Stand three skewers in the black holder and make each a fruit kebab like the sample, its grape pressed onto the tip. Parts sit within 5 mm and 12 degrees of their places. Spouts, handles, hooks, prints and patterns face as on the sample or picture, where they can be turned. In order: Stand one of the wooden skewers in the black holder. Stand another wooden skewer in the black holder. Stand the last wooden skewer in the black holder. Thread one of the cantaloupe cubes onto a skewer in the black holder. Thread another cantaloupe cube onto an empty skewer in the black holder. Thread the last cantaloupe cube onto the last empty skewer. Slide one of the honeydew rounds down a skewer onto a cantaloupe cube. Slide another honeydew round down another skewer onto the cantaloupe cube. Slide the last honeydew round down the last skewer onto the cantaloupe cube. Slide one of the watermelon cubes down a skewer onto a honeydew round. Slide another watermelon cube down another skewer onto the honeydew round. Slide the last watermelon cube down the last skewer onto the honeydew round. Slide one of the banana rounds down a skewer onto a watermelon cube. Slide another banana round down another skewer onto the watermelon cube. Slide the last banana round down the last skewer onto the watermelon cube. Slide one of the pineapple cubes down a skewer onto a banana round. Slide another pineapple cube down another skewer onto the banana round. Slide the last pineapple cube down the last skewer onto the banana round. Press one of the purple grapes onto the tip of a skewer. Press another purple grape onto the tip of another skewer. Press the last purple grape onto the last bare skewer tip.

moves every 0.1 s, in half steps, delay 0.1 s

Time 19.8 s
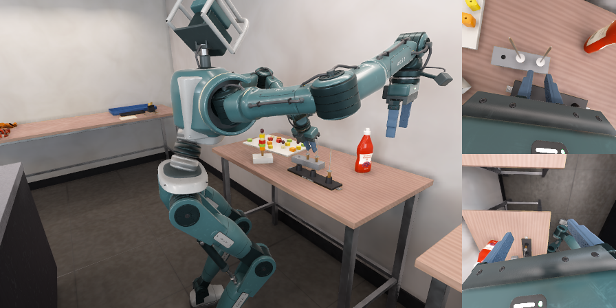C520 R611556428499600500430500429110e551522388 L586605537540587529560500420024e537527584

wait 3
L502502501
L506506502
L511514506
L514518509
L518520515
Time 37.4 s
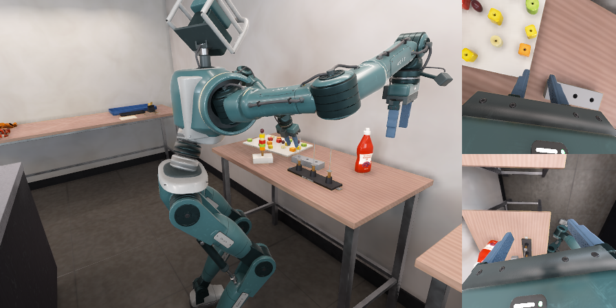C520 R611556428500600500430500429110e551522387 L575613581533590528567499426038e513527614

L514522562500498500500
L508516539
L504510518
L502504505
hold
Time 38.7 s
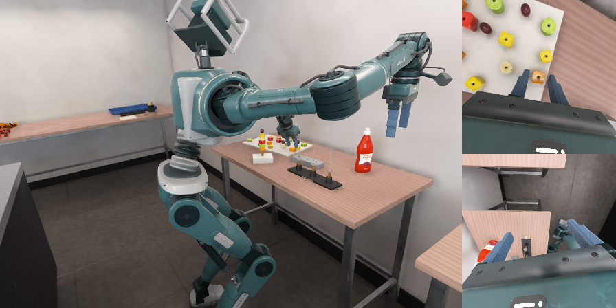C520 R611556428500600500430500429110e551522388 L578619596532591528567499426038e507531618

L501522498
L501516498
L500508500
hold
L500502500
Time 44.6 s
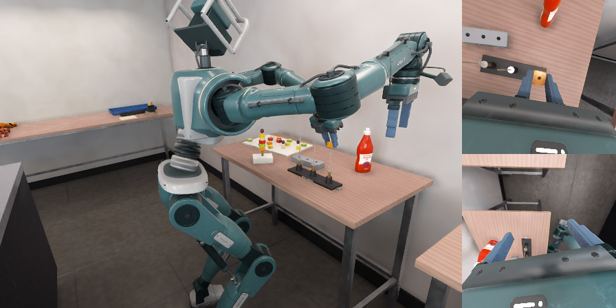C520 R611556428500600500430500429110e551522388 L593587498536591522553500415025e543521552

L500508500
hold
hold
hold
L500506500
L500514500
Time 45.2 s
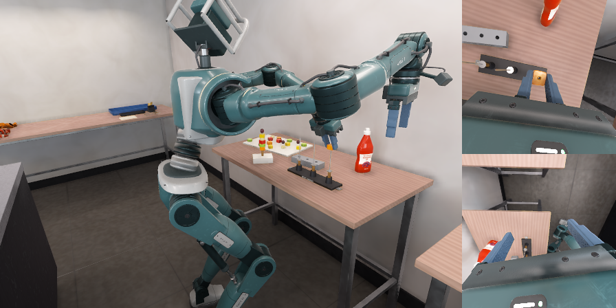C520 R611556428500600500430500429110e551522388 L593589498536591522553500415025e543522552

L498534499
L500554500
L500568500
L500574500
L500568500
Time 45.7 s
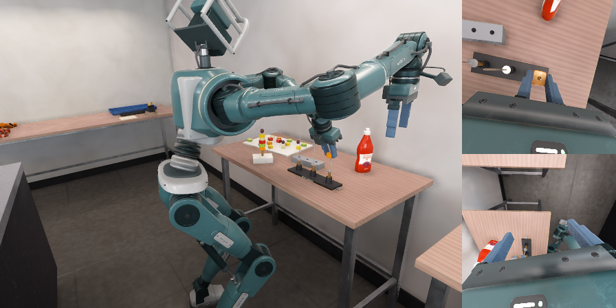C520 R611556428500600500430500429110e551522388 L593599498536591522553500415025e544528551

L500560500
L500540500
L500522500
hold
hold
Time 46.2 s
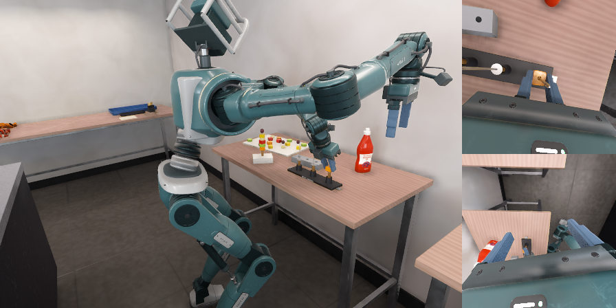C520 R611556428500600500430500429110e551522388 L593612497536591522553500415025e544535549

L499506502499500502500
hold
L499506502499500502513
L499504502
L500500500
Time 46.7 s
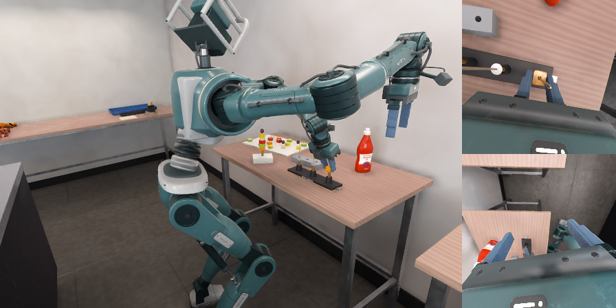C520 R611556428500600500430500429110e551522388 L593612498535591522553500415031e544535549

hold
L501496498
L498494499
L496486499
L499472497
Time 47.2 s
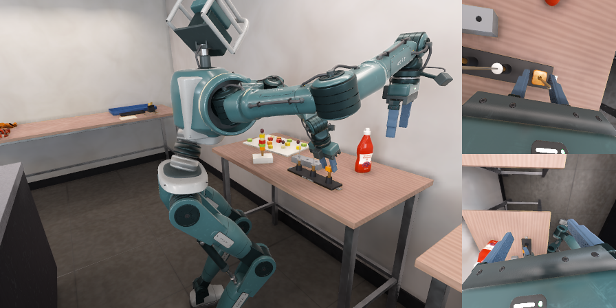C520 R611556428499600500430500429110e551522388 L593611497535591522553500415038e544535549

L504458501
L523448521500496500500
L540446543501490498500
L542454569501488498500
L532468590500486500500
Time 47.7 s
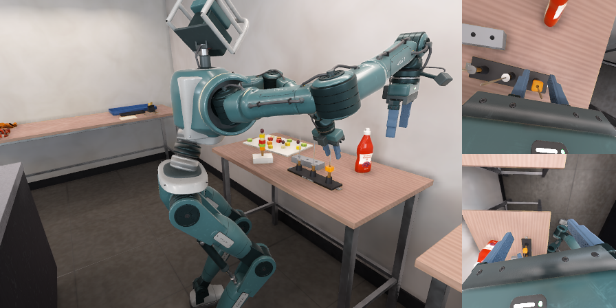C520 R611556428500600500430500429110e551522388 L598599504535591523557499418038e544529553

L515484603500484500500
L499498608503482499500e486480576
L483508609503480499500
L476512606503478499500
L472514607503478499500
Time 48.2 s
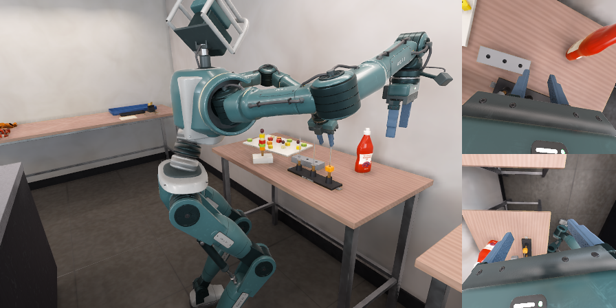C520 R611556428500600500430500429110e551522388 L599596533531590530570499428038e541524572

L470516606501478498500
L468518603501476498500
L466520603503476499500
L465520602502476501500e464498560
L465520602502476501500e465498553
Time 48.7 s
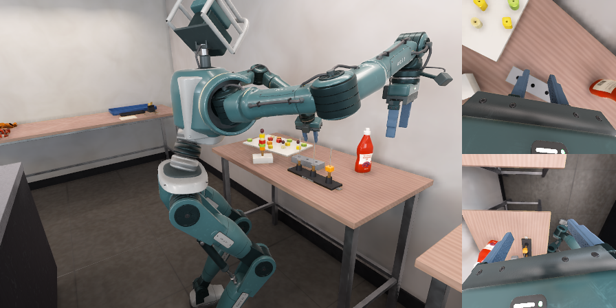C520 R611556428499600500430500429110e551522388 L590601561526589537584499445038e532524592

L466518603503476499500
L468518603503476499500
L468518603502476501500
L470518604502476501500
L472516605503476499500e459506539
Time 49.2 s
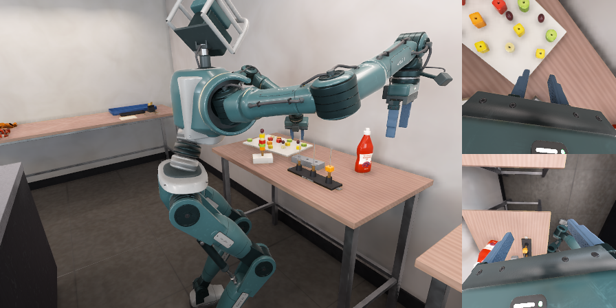C520 R611556428499600500430500429110e551522388 L580606590516589543594499466038e520525608

L474514605503478499500e461500533
L476512606502480501500
L478514607502480501500
L478514605503482499500e458526530
L477514604503484499500e459528528
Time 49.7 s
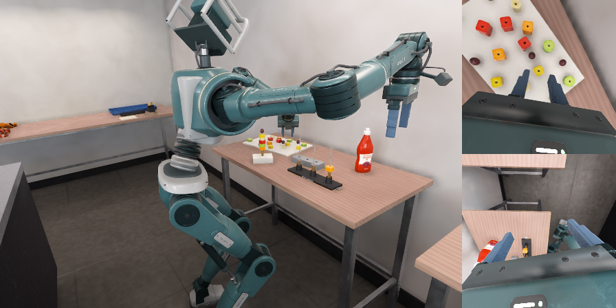C520 R611556428499600500430500429110e551522388 L573610620507588547599499486038e509527617

L477516604502484501500
L479520598502486501500
L483524581502490501500
L487524561
L494518536
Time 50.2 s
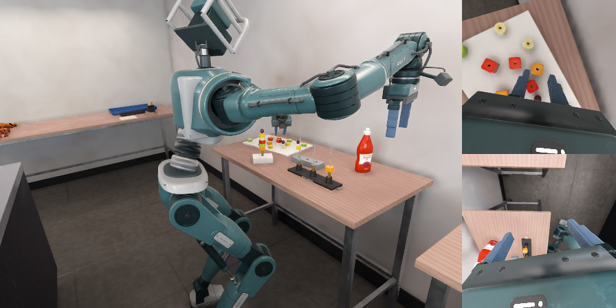C520 R611556428500600500430500429110e551522388 L567616645501587549600500498038e501533622

L497510516
L499506504
hold
hold
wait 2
L503504499
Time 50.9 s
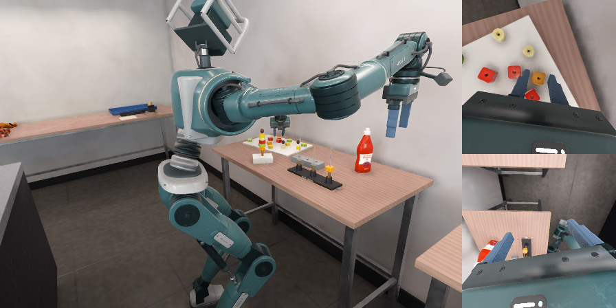C520 R611556428500600500430500429110e551522388 L567618649501587549600499498038e500535623

L503510499
L502520501
L502526501
L501524498
L500514500
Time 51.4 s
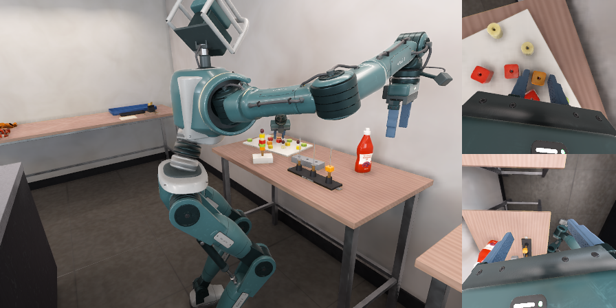C520 R611556428500600500430500429110e551522388 L567623649501587549600499498038e501537622

hold
L500502500500502500500
L500500500500502500497
hold
L500500500500500500497
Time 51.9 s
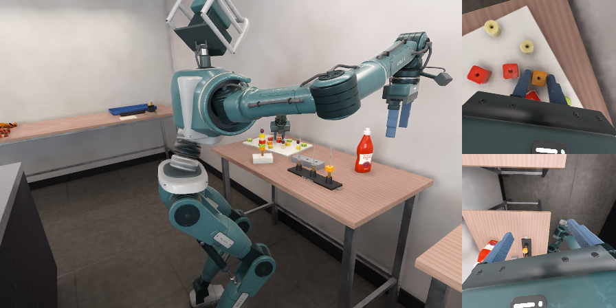C520 R611556428500600500430500429110e551522388 L567624649502587549600499497035e502538621

hold
L500500500500500500497
hold
L500500500500500500497
hold
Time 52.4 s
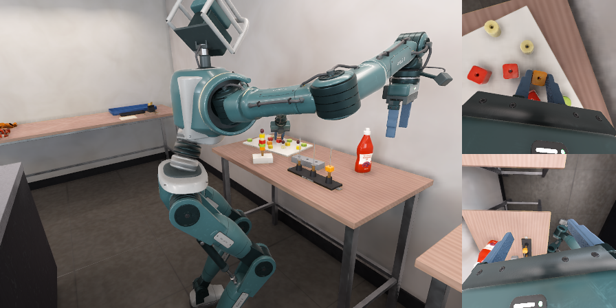C520 R611556428500600500430500429110e551522388 L567624649502587549600499497027e502538622

L500500500500500500497
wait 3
L500496500
L501490498
L500476494
L501464485
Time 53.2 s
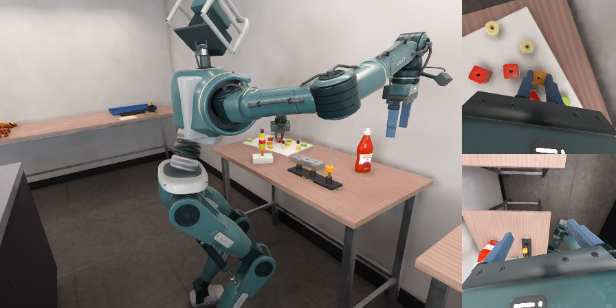C520 R611556428499600500430500429110e551522388 L567623648502587549600499497025e502537622

L502458463500504500500e494472504
L504458440500508500500e496468501
L504458421500512500500
L504460408500516500500
L506460405500518500500
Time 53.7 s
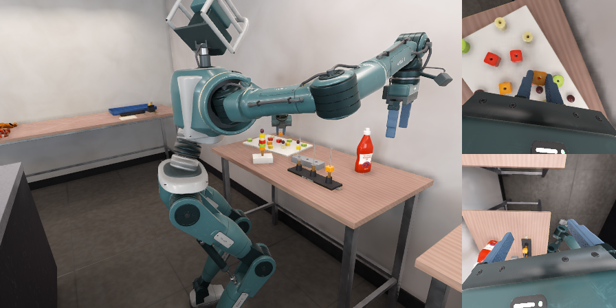C520 R611556428499600500430500429110e551522387 L568612636505587549600499492025e500530623

L506462405500518500500
L506466403500520500500e519478488
L507468401500524500500e525476483
L504468402499524502500e527482482
L504468402499524502500e531482479
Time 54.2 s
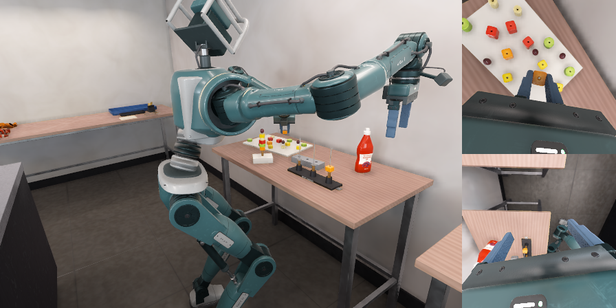C520 R611556428499600500430500429110e551522388 L570602609515587548596499472025e504525620

L506470403500526500500e534480474
L507470401500526500500e534484474
L505470400498526499500e536480468
L505472400500526500500
L507472401500526500500
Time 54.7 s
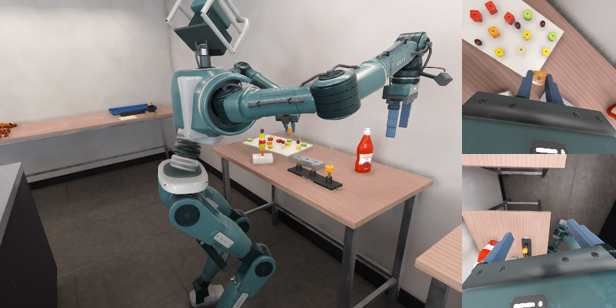C520 R611556428499600500430500429110e551522388 L571593581526587543586499450025e513520613

L506472403499526502500
L506472403499526502500
L505474400500524500500e542482447
L505476400500524500500e540480440
L503480399498522499500e539488437
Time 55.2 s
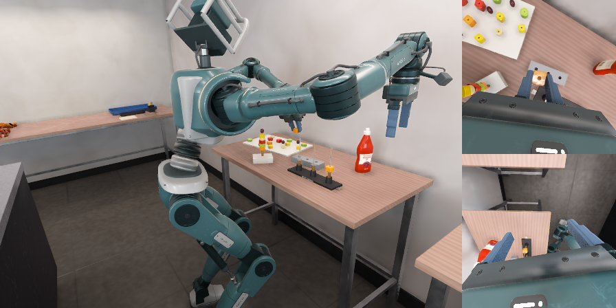C520 R611556428500600500430500429110e551522388 L573586554535587536572500430025e525515600

L504486398498520499500e538492433
L504490398500520500500
L503494399500518500500
L502498403500514500500
L500500420500510500500
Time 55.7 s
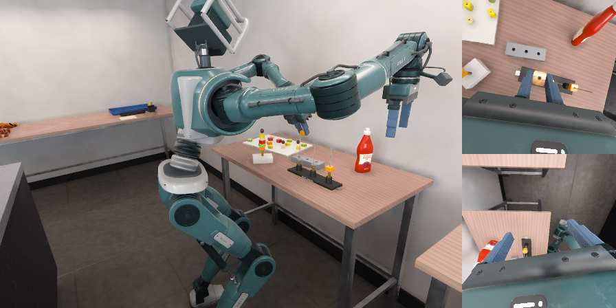C520 R611556428500600500430500429110e551522388 L574582525541587528557500418025e536513580

L502500439
L502500465498502499500
L500500483
L500500494
hold
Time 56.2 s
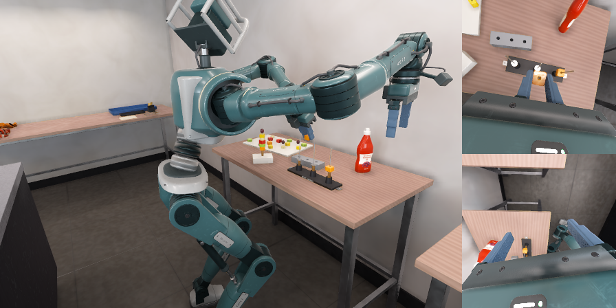C520 R611556428500600500430500429110e551522388 L574582511542587526553500415025e540514568

hold
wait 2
L503500503
L509500505
L523502514
L533504520
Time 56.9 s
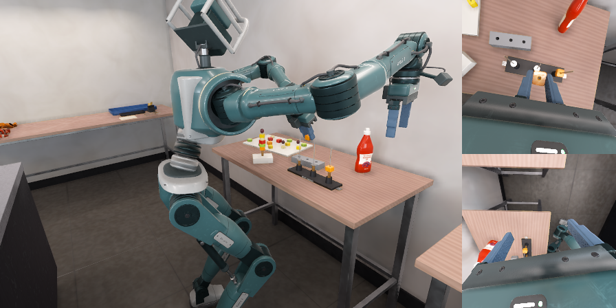C520 R611556428500600500430500429110e551522388 L575582511543587526553499415025e540515569

L531506519
L524510515
L514514509
L507516505
L502516501
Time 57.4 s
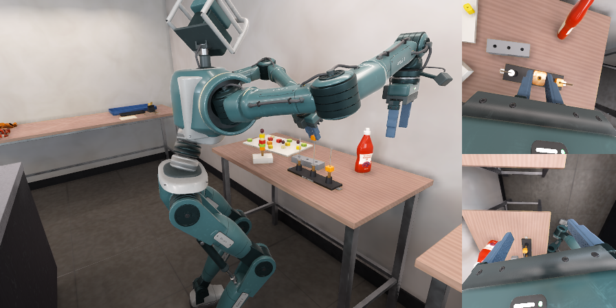C520 R611556428500600500430500429110e551522388 L582584516542587526553499415025e540517571

L500518500
L498526499
L500534500e504514495
L500548500e505520491
L500562500e507532492
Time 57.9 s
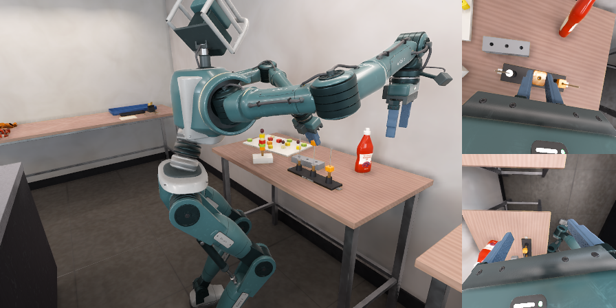C520 R611556428500600500430500429110e551522388 L583590516543587526553499415025e540520571

L498570499e507538492
L498570499
L500562500
L500548500
L500530500
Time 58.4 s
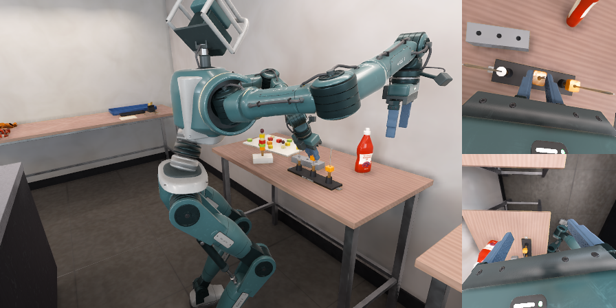C520 R611556428500600500430500429110e551522388 L583607516543587526553499415025e542529568

L500516500
hold
hold
hold
L499502502499500502513
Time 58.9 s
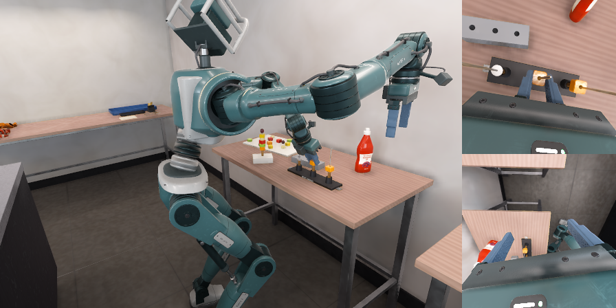C520 R611556428500600500430500429110e551522388 L583611516543587526553499415025e542532567

hold
L502500501
hold
L499492497
L494488498
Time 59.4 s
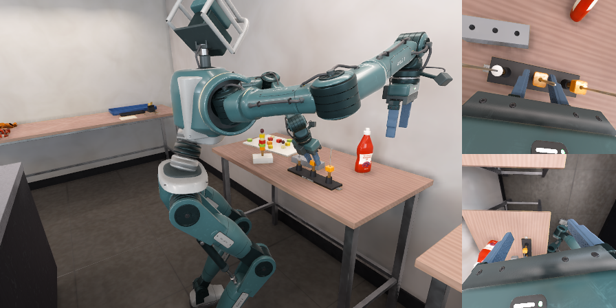C520 R611556428499600500430500429110e551522388 L583611516542587525553499415038e542532568

L485474495
L473460493500502500500
L456456506500510500500
L443460525500518500500
L442472550500526500500e475458567
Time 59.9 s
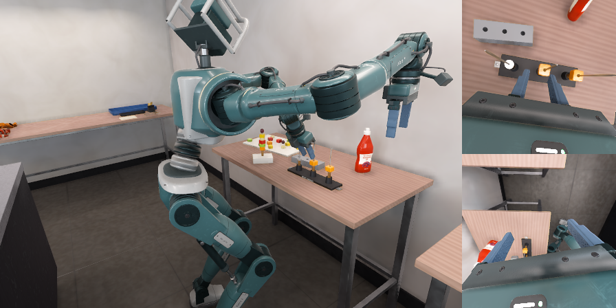C520 R611556428499600500430500429110e551522388 L575602516544587523548499412038e541526570

L450484571500532500500
L463488582500534500500
L476488583502534501500
L485488580502534501500
L493490576500536500500e420478591
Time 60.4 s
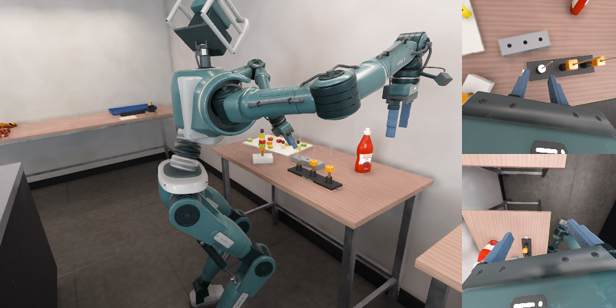C520 R611556428499600500430500429110e551522388 L564598536549586509519499402038e529518595

L496490573500536500500
L497488569502534501500e406500582
L498490567502534501500e402522574
L502490568500536500500e396528568
L502490568500536500500e405526549
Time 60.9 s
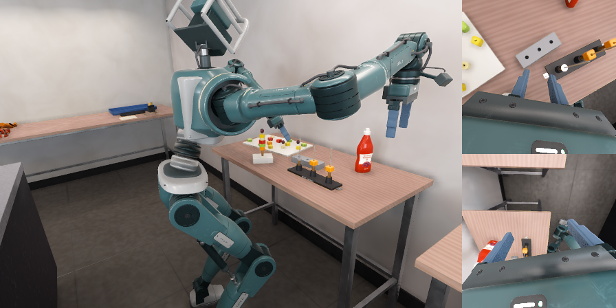C520 R611556428499600500430500429110e551522388 L563594556550586492485500401038e504517618

L500490568502536501500e413526538
L498492567502536501500e417526531
L498496567502536501500e429528522
L494502566500536500500
L490508564500536500500
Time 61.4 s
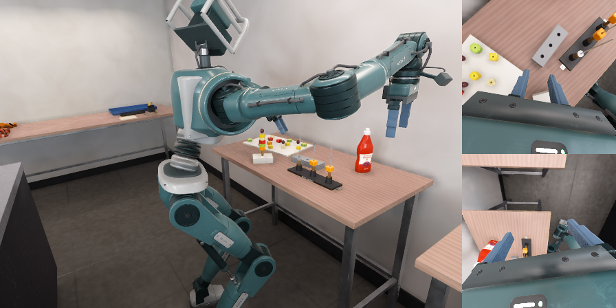C520 R611556428499600500430500429110e551522387 L562592574545586476454500411038e480524628

L487516563503536499500
L485524562502538501500
L484528564500538500500
L484530564500536500500
L483534566500536500500
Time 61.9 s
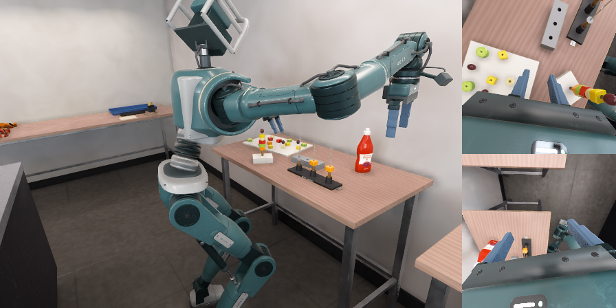C520 R611556428500600500430500429110e551522388 L558598593535586463427500432038e469529630

L485536569501536498500
L485540575501536498500
L485542580502536501500
L484544583502534501500
L484544581500530500500e542512495
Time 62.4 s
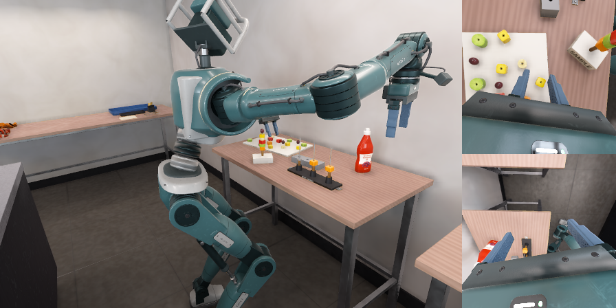C520 R611556428500600500430500429110e551522388 L554609613521586454408500460038e472533630

L485540569500522500500
L490534554501512498500
L493522533503506499500
L497512516502502501500
hold
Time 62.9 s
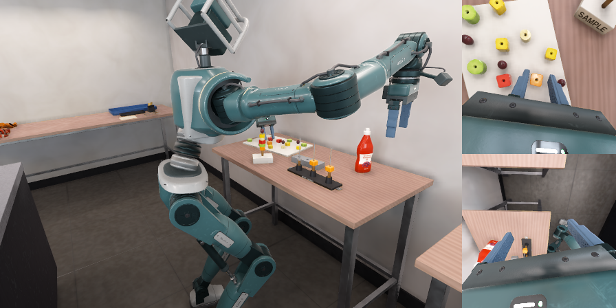C520 R611556428500600500430500429110e551521387 L550617628515586451404501473038e480537629

hold
hold
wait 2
L502504501
L504510501
L504520501
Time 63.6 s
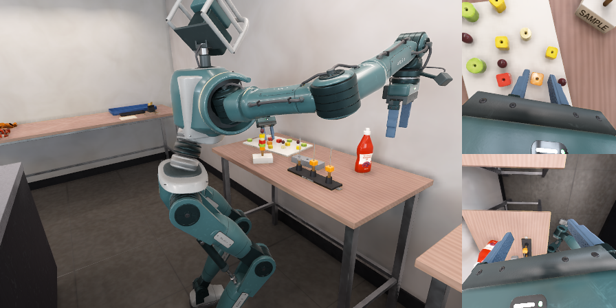C520 R611556428500600500430500429110e551521387 L551618628514586451404501473038e480537629

L501528503
L500524500
L500514500501500498500
hold
hold
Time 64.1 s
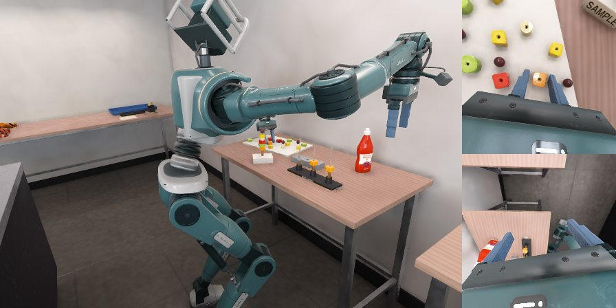C520 R611556428500600500430500429110e551521387 L551623628515586451404501473038e483540628

hold
L500500500500500500497
L500500500500500500496
hold
L500500500500500500497
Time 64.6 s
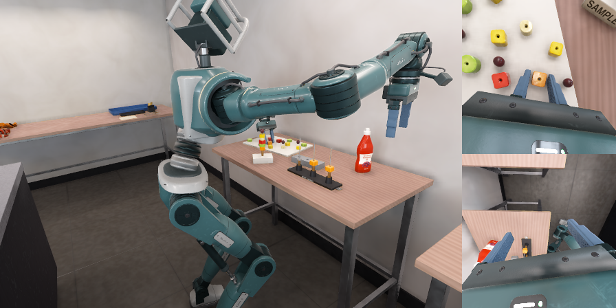C520 R611556428500600500430500429110e551521387 L551624628515586452404502473034e483540628

hold
L500500500500500500497
hold
L500500500500500500497
hold
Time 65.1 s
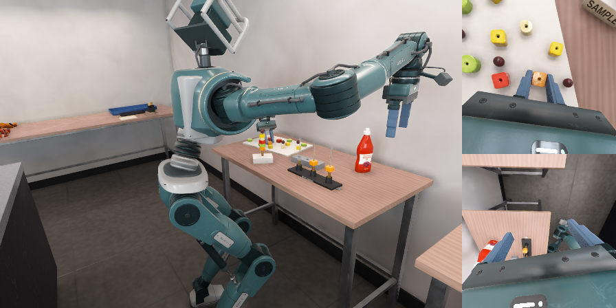C520 R611556428500600500430500429110e551521387 L551624628515586452404502473027e483540628

hold
hold
L500500500500500500497
L500500500500500500496
L500500500500500500509
L500500500500500500509
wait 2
L500496500
L500490500
L501480496
L502472488
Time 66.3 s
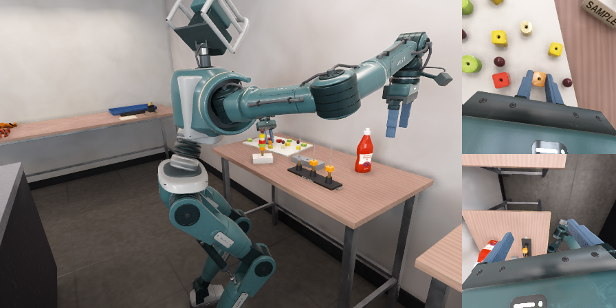C520 R611556428499600500430500429110e551521387 L551623628515586452404502473025e482540628

L506464470500494500500
L511460451500486500500
L515456438500476500500
L515454433500468500500
L514458435498466499500
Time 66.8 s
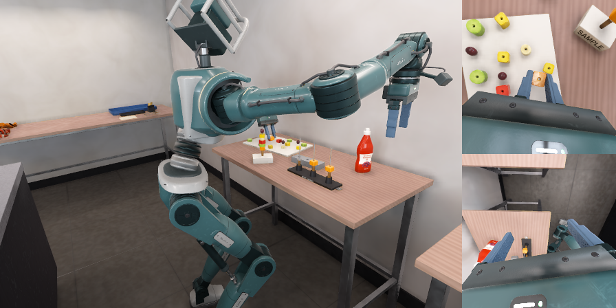C520 R611556428499600500430500429110e551521387 L553613618520586454407502463025e475535630

Re498500499 L515462439497464501500e474482502
L513466443497464501500e481480500
L513466445500464500500e483488500
L511470449500464500500
L513472451500464500500
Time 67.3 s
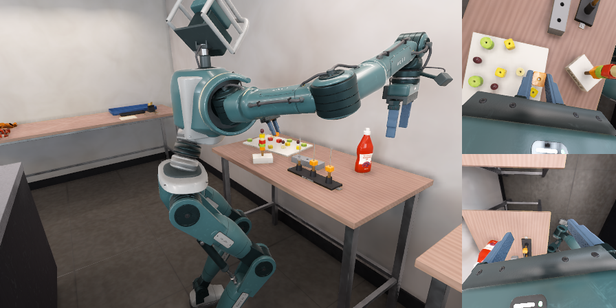C520 R611556428499600500430500429110e551521388 L557602601534586462424501435025e468531630

L513472451498464499500
L511474451498464499500
L510476453499464502500
L510476453499464502500
L510478453500464500500
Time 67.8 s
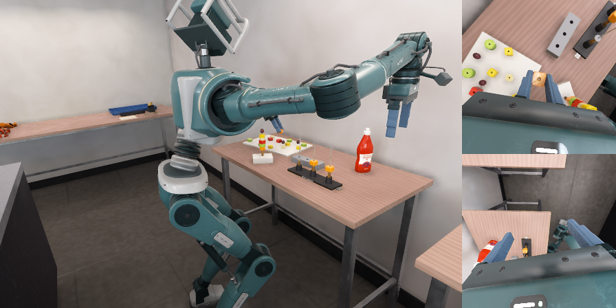C520 R611556428500600500430500429110e551521388 L560595588544586475450501413025e469528630

L509482450498464499500
L507486449498464499500e553478489
L508490448500464500500
L508490448500464500500
L506488447497464501500
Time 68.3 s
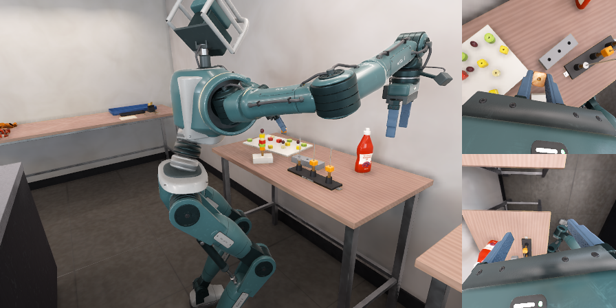C520 R611556428500600500430500429110e551521388 L563590574550586491481500402025e482523628

L504488444497464501500
L504488444500464500500
L503488442500464500500e587476452
L503486437498464499500e589476440
L501486435500462500500e589480432
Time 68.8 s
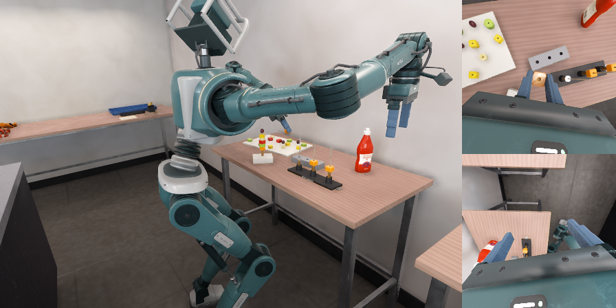C520 R611556428500600500430500429110e551521388 L564587558550586507515500401025e504518619

L499488430499464502500e586486422
L497486423499466502500e581488412
L497486418498468499500e573490407
L498488427498476499500e555492415
L498492440500486500500
